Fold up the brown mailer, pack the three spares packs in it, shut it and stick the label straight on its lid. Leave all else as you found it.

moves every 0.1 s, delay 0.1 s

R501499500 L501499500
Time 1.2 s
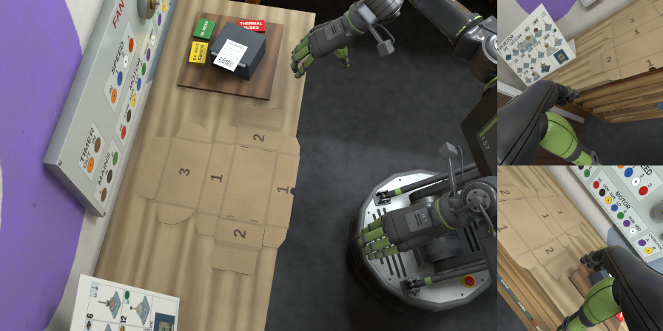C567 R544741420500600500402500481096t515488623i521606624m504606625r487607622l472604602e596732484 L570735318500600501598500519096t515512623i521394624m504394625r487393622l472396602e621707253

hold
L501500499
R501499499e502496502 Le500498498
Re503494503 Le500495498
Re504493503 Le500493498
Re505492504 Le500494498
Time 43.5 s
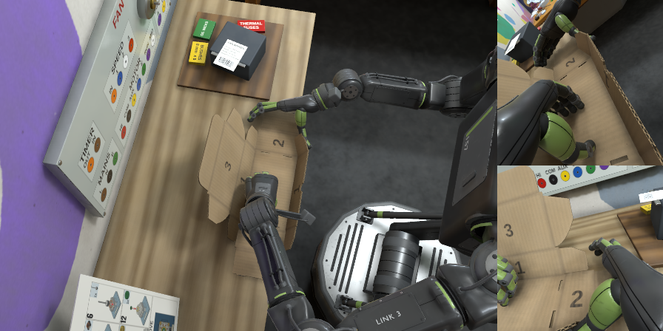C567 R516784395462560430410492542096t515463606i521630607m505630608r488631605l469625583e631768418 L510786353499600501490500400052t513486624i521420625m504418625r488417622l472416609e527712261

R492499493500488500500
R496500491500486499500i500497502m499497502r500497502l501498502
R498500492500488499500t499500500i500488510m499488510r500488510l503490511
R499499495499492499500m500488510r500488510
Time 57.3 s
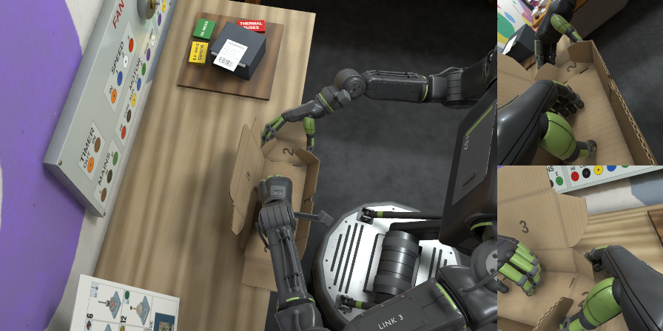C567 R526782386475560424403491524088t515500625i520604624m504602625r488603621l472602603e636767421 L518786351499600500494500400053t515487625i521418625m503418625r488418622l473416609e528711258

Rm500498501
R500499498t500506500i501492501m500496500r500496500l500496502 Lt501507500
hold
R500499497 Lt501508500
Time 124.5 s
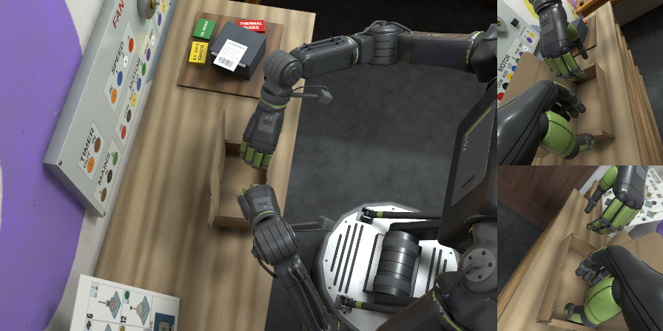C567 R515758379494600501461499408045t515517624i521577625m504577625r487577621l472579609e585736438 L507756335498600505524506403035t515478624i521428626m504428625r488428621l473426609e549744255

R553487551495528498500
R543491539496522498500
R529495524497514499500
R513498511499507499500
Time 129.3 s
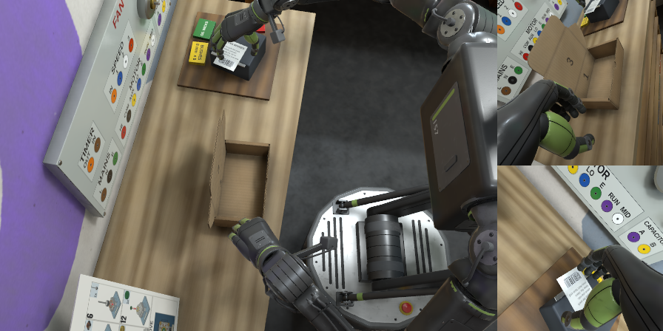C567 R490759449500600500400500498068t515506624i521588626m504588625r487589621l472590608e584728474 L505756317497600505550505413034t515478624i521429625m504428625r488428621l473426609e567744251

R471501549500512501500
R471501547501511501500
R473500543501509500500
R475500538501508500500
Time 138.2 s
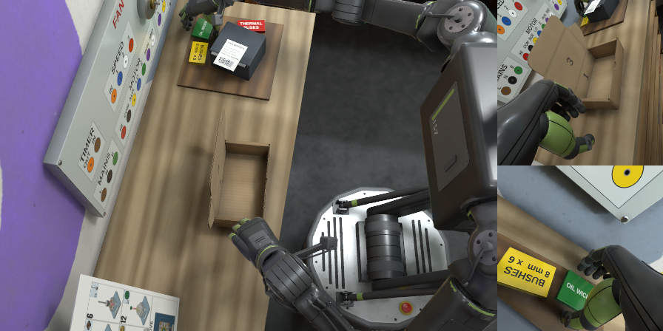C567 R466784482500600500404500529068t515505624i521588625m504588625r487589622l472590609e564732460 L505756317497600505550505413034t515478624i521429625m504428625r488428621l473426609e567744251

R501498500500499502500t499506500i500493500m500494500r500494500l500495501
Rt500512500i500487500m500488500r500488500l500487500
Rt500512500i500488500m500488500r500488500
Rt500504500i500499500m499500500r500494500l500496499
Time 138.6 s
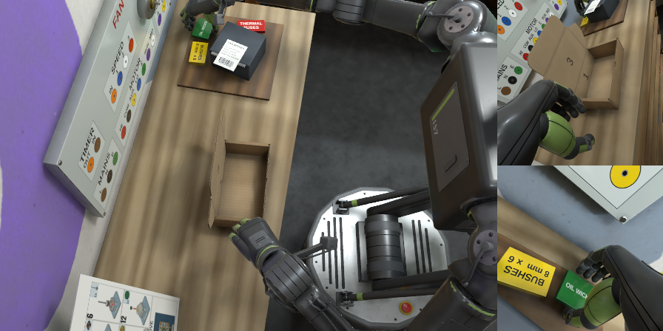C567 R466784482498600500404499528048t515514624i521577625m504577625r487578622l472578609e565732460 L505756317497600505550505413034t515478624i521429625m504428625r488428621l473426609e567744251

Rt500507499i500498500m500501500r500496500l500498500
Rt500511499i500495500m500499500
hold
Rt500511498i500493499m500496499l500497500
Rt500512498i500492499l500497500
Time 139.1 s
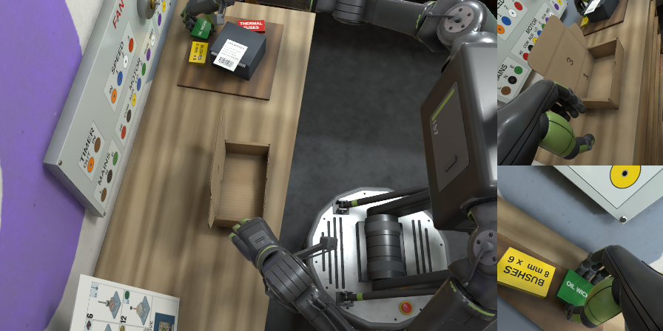C567 R466784482498600500404498528045t515516624i521577625m504577625r487576622l472575609e565732460 L505756317497600505550505413034t515478624i521429625m504428625r488428621l473426609e567744251

Rl500497500
Rm500497500r501497499
hold
hold
hold
Rr500499500
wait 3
R501494500
R501488500500500499500
R500480500
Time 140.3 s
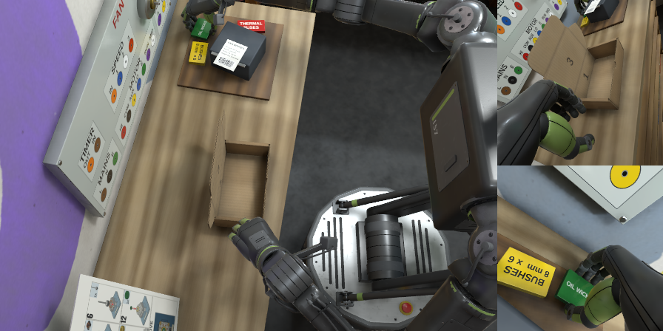C567 R466783482499600500404499528045t515516624i521576625m504577625r488576621l472573609e565732461 L505756317497600505550505413034t515478624i521429625m504428625r488428621l473426609e567744251

R501472499
R501456499
R501444499
R502449499
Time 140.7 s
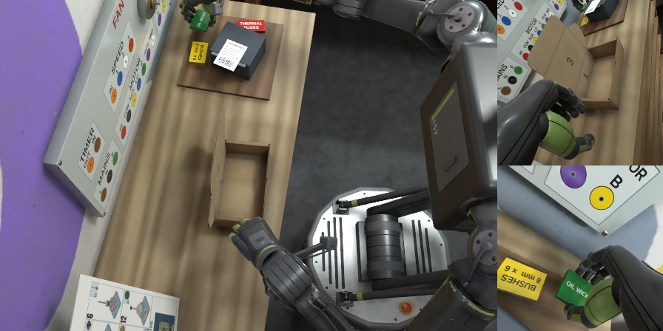C567 R466768482499600500404499528045t515516624i521576625m504577625r488576621l472573609e565727464 L505756317497600505550505413034t515478624i521429625m504428625r488428621l473426609e567744251

R503463496
R508479488500498499500
R514490479500496499500
R523496467500494500500
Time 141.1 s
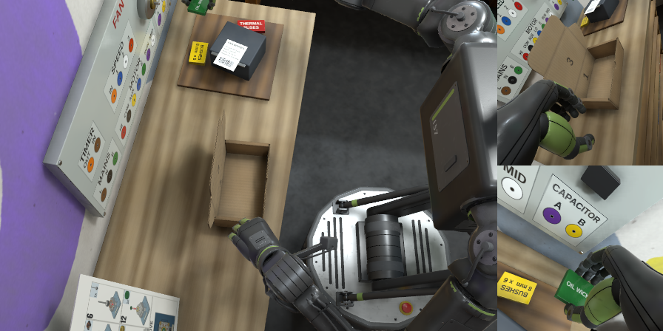C567 R468755479500600501404500527045t515516624i521576625m504577625r488576621l472573609e567725466 L504756317497600505550505413034t515478624i521429625m504428625r488428621l473426609e567744251

R530496456500492500500
R536496447500490500500
R540497440499489500500e526506511
R541498435499487499500e522504509
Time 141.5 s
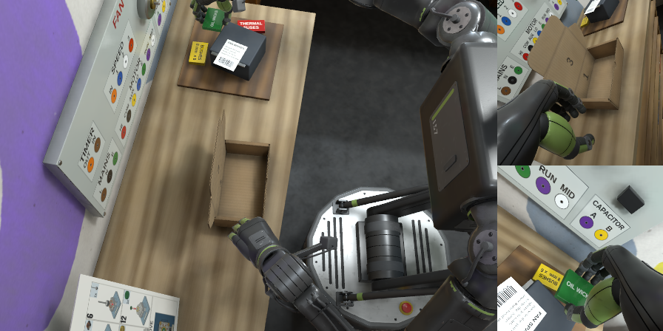C567 R481754460499600501401499514045t515516624i521576625m504577625r488576621l472573609e579729471 L505756317497600505550505413034t515478624i521429625m504428625r488428621l473426609e567744251

R541498433499485499500t501512499
R539499434499484499500
R537499435500483499500
R532499439500482499500
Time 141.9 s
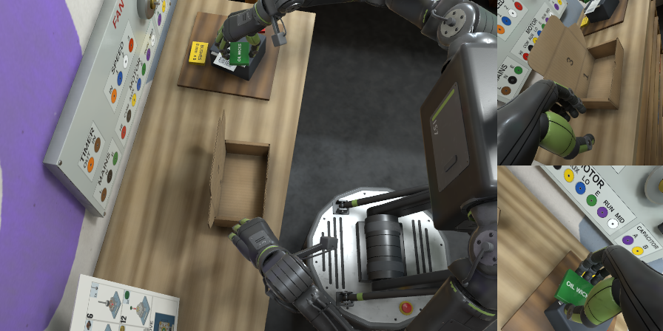C567 R498754432499600500400500493045t515516624i521577625m504577625r488576621l472573609e584731472 L505756317497600505550505413034t515478624i521429625m504428625r488428621l473426609e567744251

R526499445499481500500
R518500453499478500500
R514503460500475500500
R511506464501470500500
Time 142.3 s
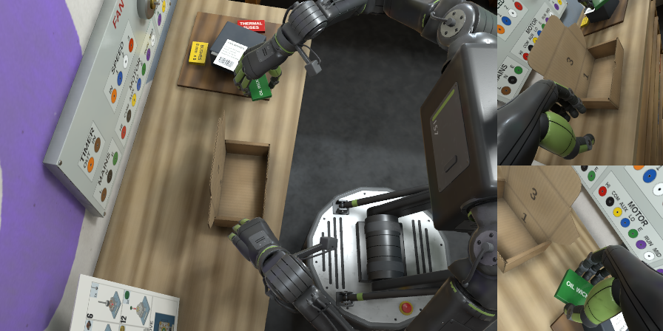C567 R508754410499600501407500463045t516516624i521577625m504577625r488576621l472573609e580735469 L505756317497600505550505413034t515478624i521429625m504428625r488428621l473426609e567744251

R510509466502465501500
R509510468502463502500
R507511468502464503500
R503510466501468503500
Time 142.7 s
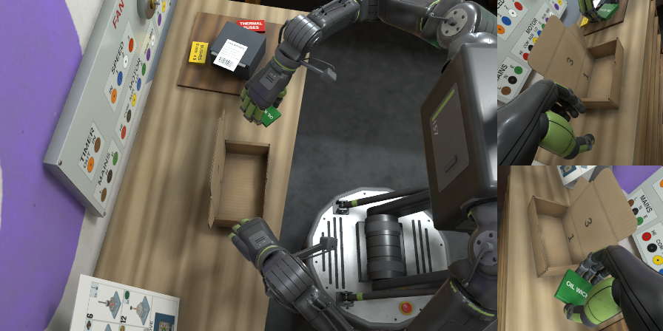C567 R512758396496600503437500422045t516516624i521577625m504577625r488576621l472573609e575736464 L505756317497600505550505413034t515478624i521429625m504428625r488428621l473426609e567744251

R499509462501473502500
R491508455501478502500
R483507450501482503500
R481505455500486503500
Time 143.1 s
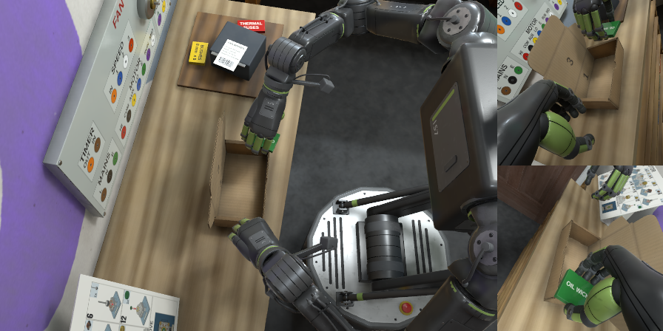C567 R509762378492600503471500404045t516516624i521577625m504577625r488576621l472573609e562740451 L505756317497600505550505413034t515478624i521429625m504428625r488428621l473426609e567744251

R484503464500490502500
R491501480500494501500
hold
hold
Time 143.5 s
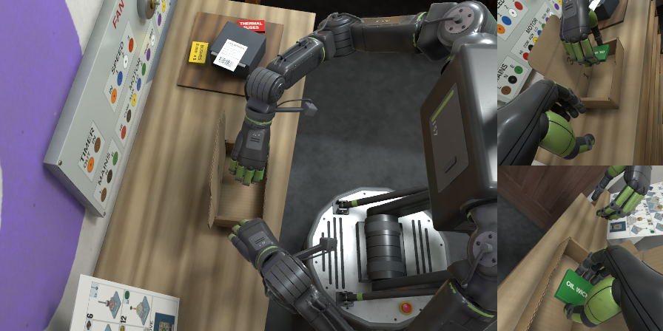C567 R503764365490599502484501401045t516516625i521577625m504577625r488576621l472573609e555740442 L504756317497600505550505413034t515478624i521429625m504428625r488428621l473426609e567744251

hold
hold
hold
R501499500
hold
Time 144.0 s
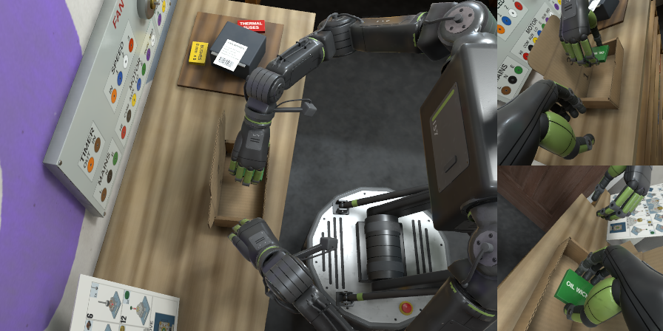C567 R503764365489599502484500401045t516516625i521577625m504577625r488576621l472573609e556740443 L505756317497600505550505413034t515478624i521429625m504428625r488428621l473426609e567744251

R497505499
R490515497
R489525497500499499500
R492531500500498498500
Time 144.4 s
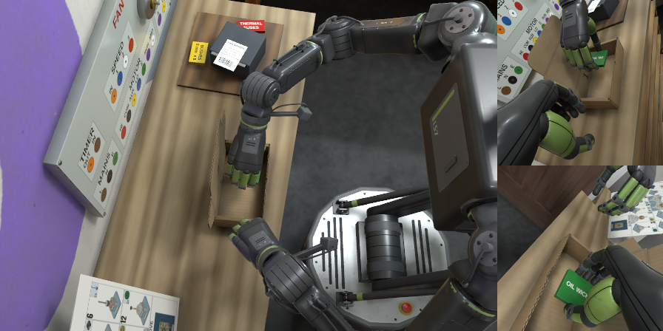C567 R500770364490600502484500401045t516516625i521577625m504577625r488576621l472573609e555741440 L505756317497600505550505413034t515478624i521429625m504428625r488428621l473426609e567744251

R496531502499498498500
R499525502499498498500
R500518501499499498500
R500513501500500498500
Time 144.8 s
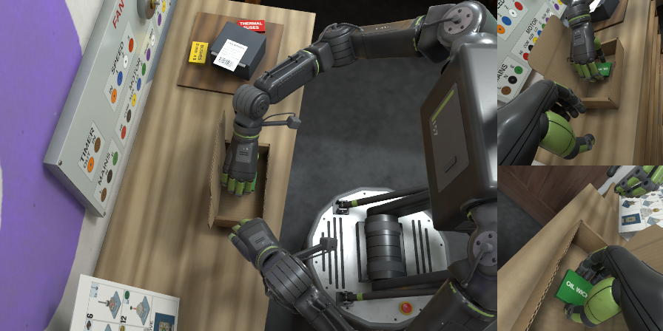C567 R498782365494600501487500401045t516516625i521577625m504577625r488576621l472573609e557744438 L505756317497600505550505413034t515478624i521429625m504428625r488428621l473426609e567744251

R501509501500500498500
R501504500
R501501500t500506500i500496500m500499500r500499500
R501500500500500500500t501500500i500499500m500499500r500499500
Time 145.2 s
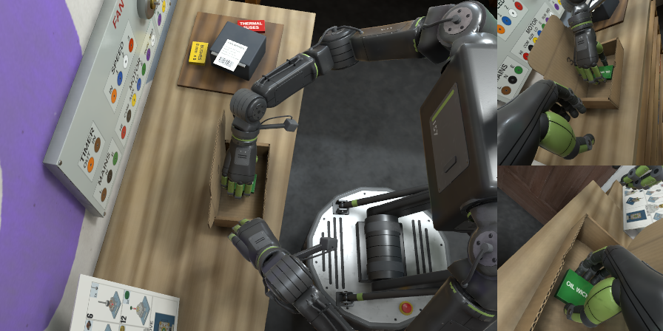C567 R498785365496600501487500401046t516516625i521577626m504577625r488576622l472573609e557745437 L505756317497600505550505413034t515478624i521429625m504428625r488428621l473426609e567744251

Rt500498500i500502500m500502500r500502500l500502500
Rt500496500i500504500m500505500r500505500l500505500
Rt499491500i500511500m500511500r500511500l500514500
Ri500509500m500508500r500510500
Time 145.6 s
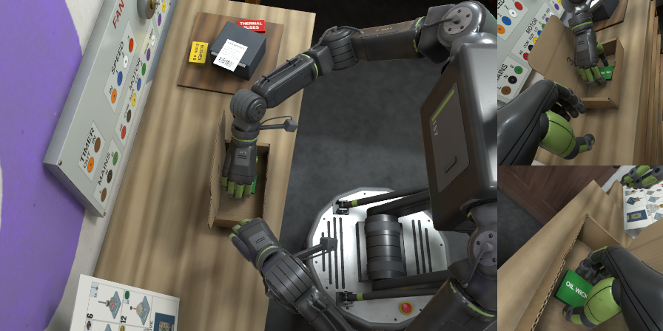C567 R498785365496600501487500401057t516511625i521582626m504583626r488582622l472580610e557745437 L505756317497600505550505413034t515478624i521429625m504428625r488428621l473426609e567744251

hold
Rt500499500i500501500
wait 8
R501499502
hold
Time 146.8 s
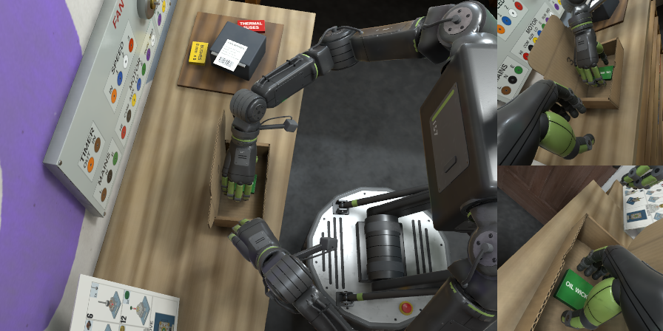C567 R498785365496600501487500401066t515506625i521588626m504587625r488588622l472587609e557745437 L505756317497600505550505413034t515478624i521429625m504428625r488428621l473426609e567744251

hold
hold
R502483500500502502500t500498500i500502500m500502500r500502500l500504499
R504467500500504504500
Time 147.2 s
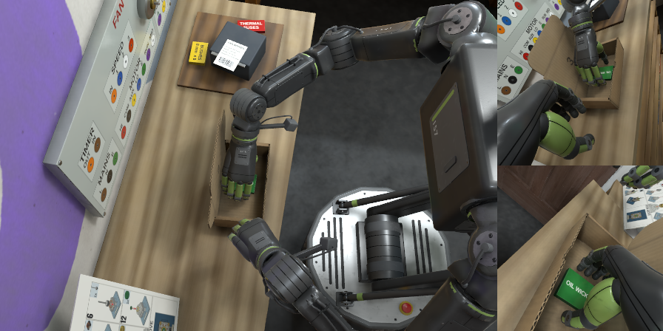C567 R498782365495600501486500401067t515506625i521588626m504587625r488588622l472588609e557744438 L504756317497600505550505413034t515478624i521429625m504428625r488428621l473426609e567744251

R509457501501505504500m500502500
R515457503501504502500
R520463509500504501500
R524474519500506500500
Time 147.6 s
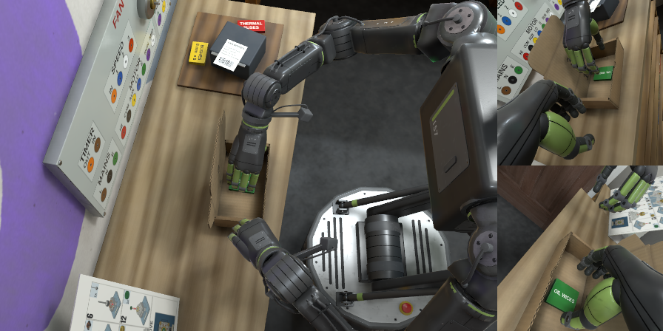C567 R504765367491600502479500402070t515505625i521589626m504589625r488590622l472591608e557741444 L505756317497600505550505413034t515478624i521429625m504428625r488428621l473426609e567744251

R525483539500511499500
R524488555499517498500t500503500i500497500m500497500r500497500l500497501
R516492558499522498500
R507493553499526497500i500497500
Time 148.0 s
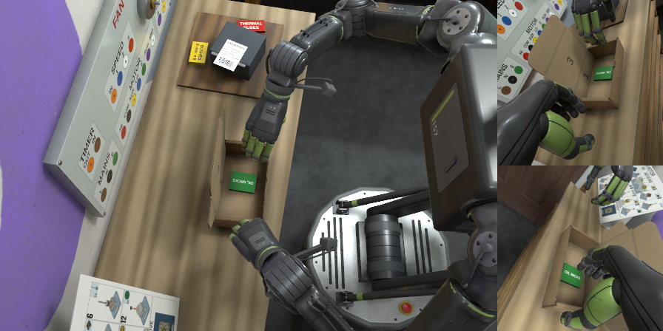C567 R513760386493600503457500410066t515506625i521587626m504587625r488588622l472589609e571738461 L505756317497600505550505413034t515478624i521429625m504428625r488428621l473426609e567744251

R497493547498531496500t500503500i500499500r500499500
R491494543497535496500t500501500
R488496541498533498500t500502500i500499500m500498500
R486497540499529499500t500498500i500501500m500500499
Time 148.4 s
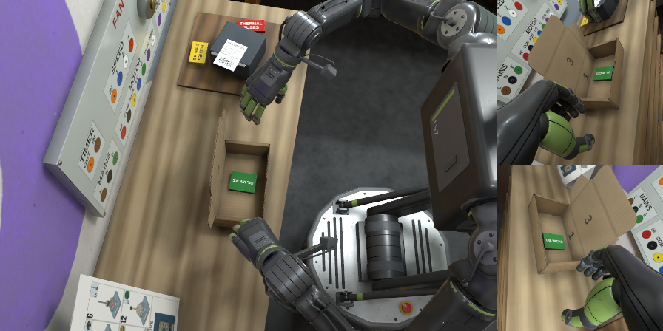C567 R510758406499600501420500440063t515508625i521586626m504586625r488587622l472588609e582733470 L504756317497600505550505413034t515478624i521429625m504428625r488428621l473426609e567744251

R482498540499524499500t500503500i500499500m500499500
R478499542500520499500t500499500m500501500
R472500544501518498500
R467501546501517498500
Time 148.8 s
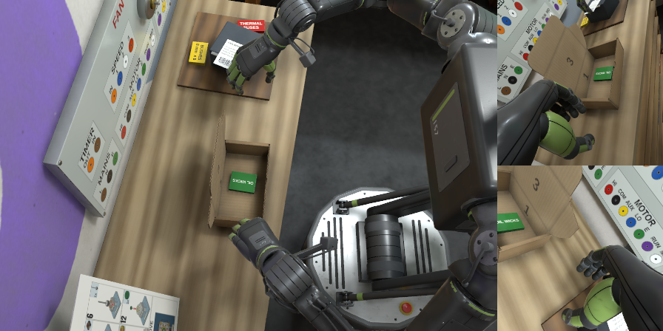C567 R501758424502600500405501469062t515508625i521585626m504586625r488587622l472588609e584731472 L505756317497600505550505413034t515478624i521429625m504428625r488428621l473426609e567744251

R463501546501516497500
R462502546502515497500
R461502545501514497500
R461502543501513497500
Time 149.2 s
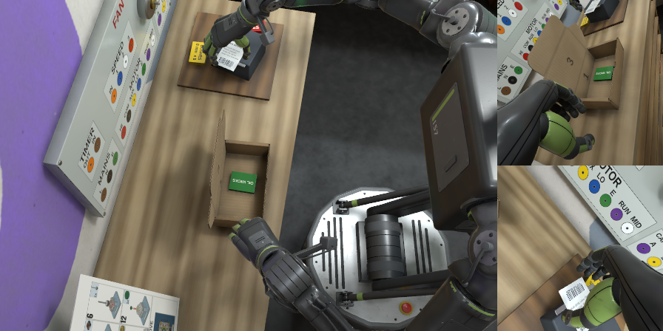C567 R484759444507600500401507491063t515508625i521585626m504586625r488587622l472588609e575729469 L504756317497600505550505413034t515478624i521429625m504428625r488428621l473426609e567744251

R463502538501511497500
R465502534501510497500
R470502529501508497500
R476501522501506498500
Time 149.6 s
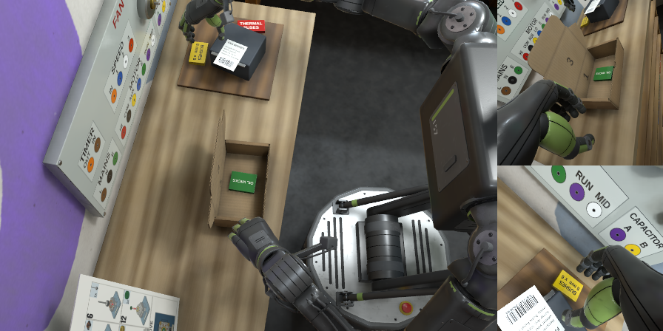C567 R469760460513599498401513506063t515508625i521585626m504586625r488587622l472588609e562725462 L504756317497600505550505413034t515478624i521429625m504428625r488428621l473426609e567744251

R484500515501504499500
R491499508
R496499503
hold
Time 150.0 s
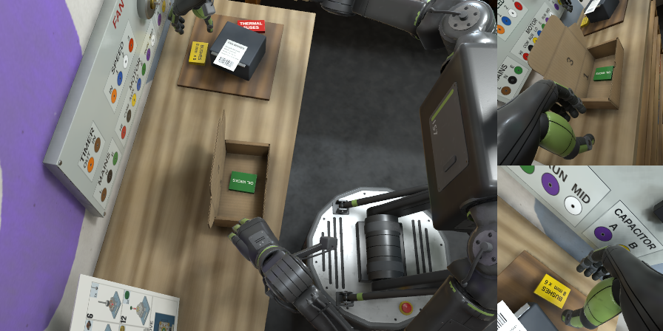C567 R464761465514599498401514510063t515508625i521585626m504586625r488587622l472588609e556722459 L505756317497600505550505413034t515478624i521429625m504428625r488428621l473426609e567744251

hold
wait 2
R501499499500501500500
hold
hold
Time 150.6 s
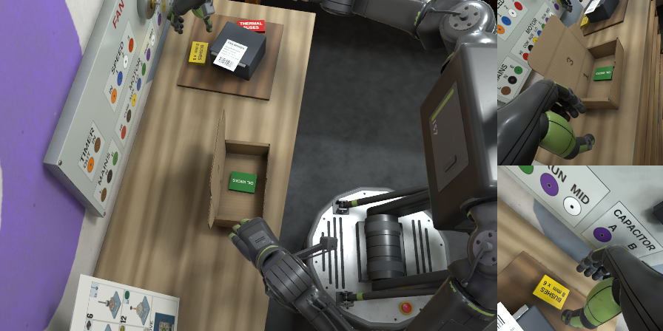C567 R464761465514599499402514511063t515508625i521585626m504586625r488587622l472588609e556722459 L505756317497600505550505413034t515478624i521429625m504428625r488428621l473426609e567744251

R501498499
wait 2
R500510498500496507500t500499500i500501500r500498500l500499500
R500521497501493513500t500503500i500499500m500499500
R502529499501494509500t500502500m500498500l500499500
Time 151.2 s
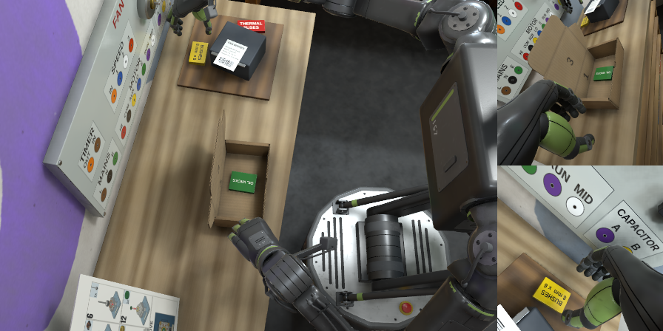C567 R463766464505600500400505506063t515508625i521586626m504586625r488585622l473587609e560727460 L504756317497600505550505413034t515478624i521429625m504428625r488428621l473426609e567744251

R502530499t500503500m500499500
R501528499500500501500t500498500i500501500
R501524499t500503500i500498500m500499500
R501519499t500499500i500501500m501500500
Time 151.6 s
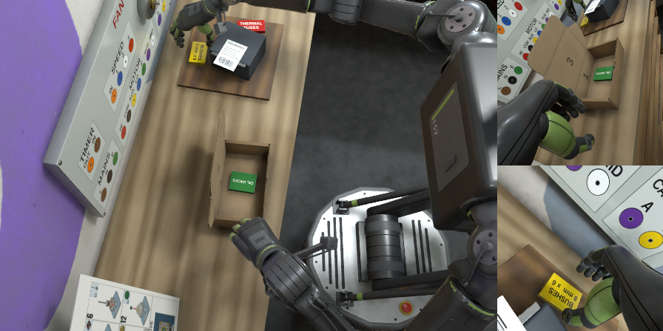C567 R463778464501600500400501504060t515509625i521585626m504585625r488585622l473587609e562732459 L504756317497600505550505413034t515478624i521429625m504428625r488428621l473426609e567744251

R502515499t500503500i500498500m500499500
R502510499t500499500i500500499
R501507500
Ri500501500
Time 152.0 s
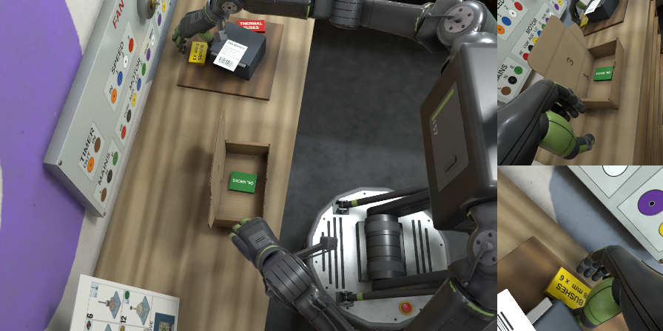C567 R463784464501600500400501504059t515510625i521584625m504584625r488585622l473587609e562733457 L505756317497600505550505413034t515478624i521429625m504428625r488428621l473426609e567744251

hold
R501498499
Rt500510499i500488500m500488500r500488500l500488500
hold
Rt500510500i500495500m500495500r500495500l500496500
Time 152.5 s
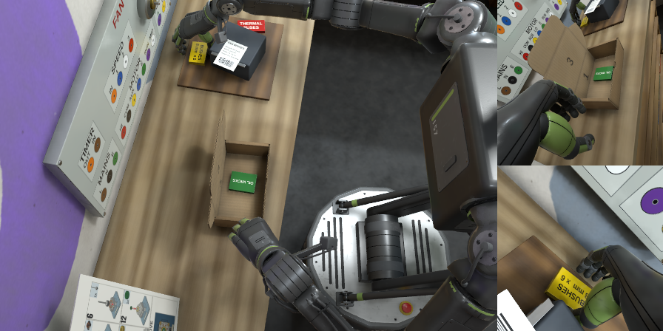C567 R463784464501600500400501504049t515514625i521578626m504578626r488578622l473579610e562733457 L505756317497600505550505413034t515478624i521429625m504428625r488428621l473426609e567744251

Rt500503500i500500499m500500499r500497500l500498500
Rt500501500i500497500m500498499r500495500l500496500
Rt500504499i500494499m500496499r500499500
Rt500509498i500493499m500494499r500499500
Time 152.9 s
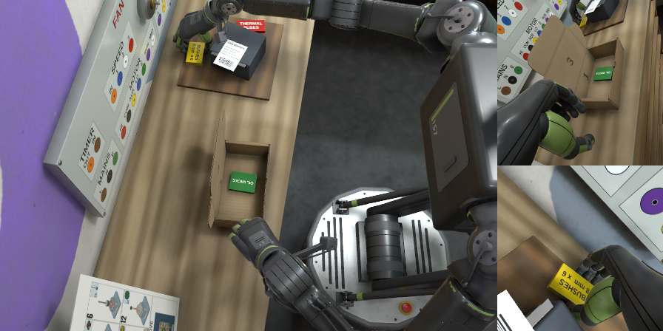C567 R463784464501600500400501504044t515518625i521576625m504578625r487573622l473574609e562733457 L505756317497600505550505413034t515478624i521429625m504428625r488428621l473426609e567744251

Rt500510498r500498499
Rt500511498i499494499m500496499r500498499l500498500
hold
R502499499r500499500
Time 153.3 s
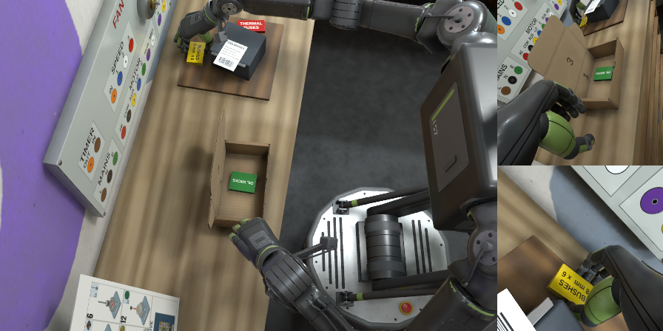C567 R463784464501600500400501504041t515519624i521575625m504574625r487573621l473572609e562733457 L505756317497600505550505413034t515478624i521429625m504428625r488428621l473426609e567744251

Ri500493500
R502498500
R502499500
R502499499
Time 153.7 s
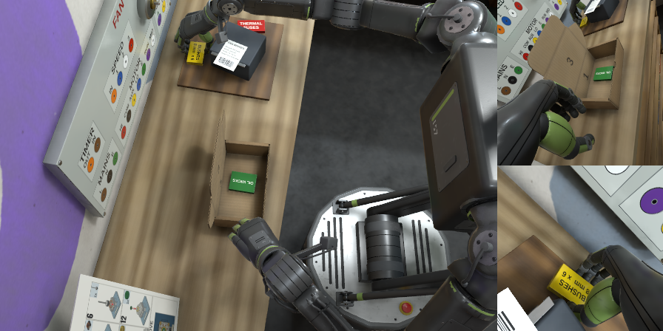C567 R464784464501600500400501504040t515519624i521575626m504574625r487574622l473571609e563733458 L505756317497600505550505413034t515478624i521429625m504428625r488428621l473426609e567744251

hold
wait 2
R501494499
R501489499
R501480500
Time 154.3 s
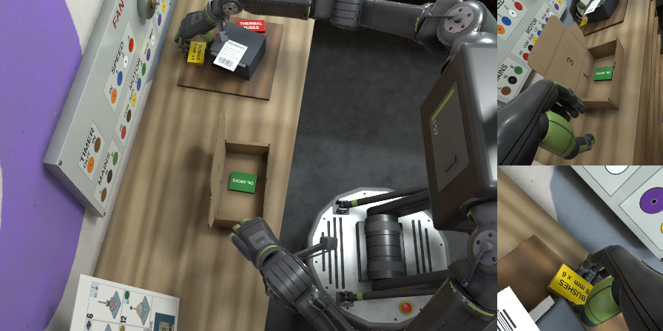C567 R464783464501600500400501504040t515519624i521575626m504574625r487574622l473571609e563733458 L505756317497600505550505413034t515478624i521429625m504428625r488428621l473426609e567744251

R501471500
R500455500
R501444499
R502449498
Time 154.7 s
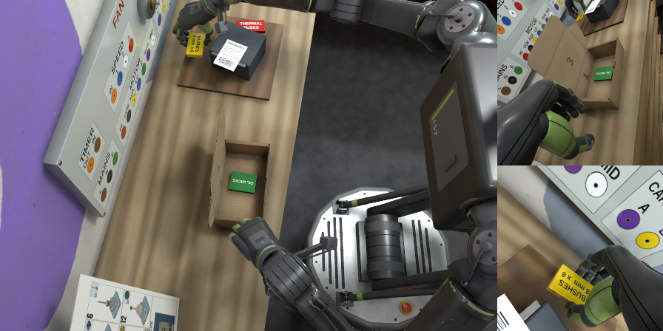C567 R464768464501600500400501504040t515519624i521575626m504574625r487574622l473571609e563728461 L505756317497600505550505413034t515478624i521429625m504428625r488428621l473426609e567744251

R504463497500499500500
R512480489500497499500
R522490479500495500500
R534496468500493500500
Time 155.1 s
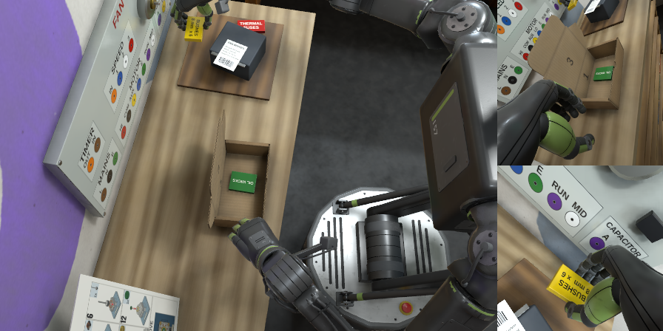C567 R467755461502600500400502501040t515519624i521575626m504574625r487574622l473571609e565726465 L504756317497600505550505413034t515478624i521429625m504428625r488428621l473426609e567744251

R543496459500491500500
R550496450500488500500
R552497445499486499500e527502513
R551498442499484499500
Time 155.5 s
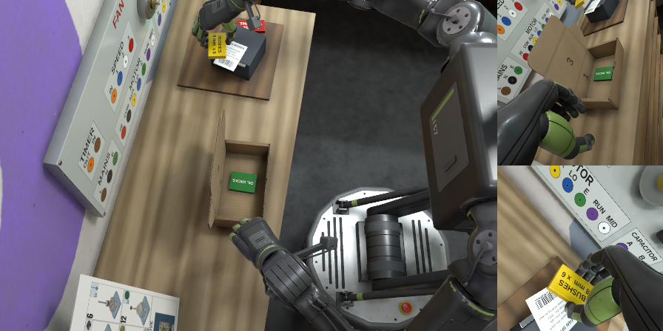C567 R486754442501600501401501486040t515519624i521575626m504574625r487574622l473571609e579729471 L505756317497600505550505413034t515478624i521429625m504428625r488428621l473426609e567744251

R548498442500483499500
R541499444500482499500
R532499448499481499500
R523503452500477500500
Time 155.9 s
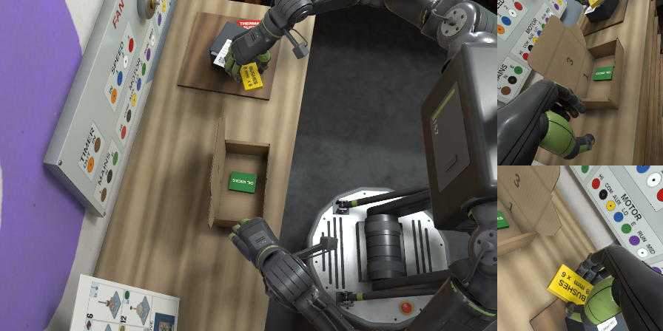C567 R504753419501600502407501462040t515519624i521575626m504574625r487574622l473571609e582731471 L505756317497600505550505413034t515478624i521429625m504428625r488428621l473426609e567744251

R517506455501472501500
R513510457502467501500
R511513458502464502500
R507513458502466503500
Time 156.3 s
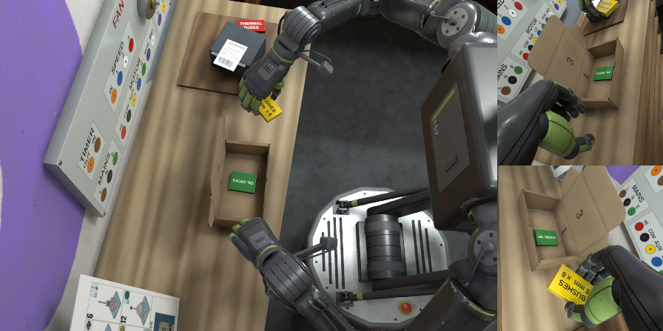C567 R511757400498600504432502426040t515519624i521575626m504574625r487574622l473571609e576735466 L505756317497600505550505413034t515478624i521429625m504428625r488428621l473426609e567744251

R503511457501470503500
R495509453501475502500
R486507450501480502500
R481505451500484502500
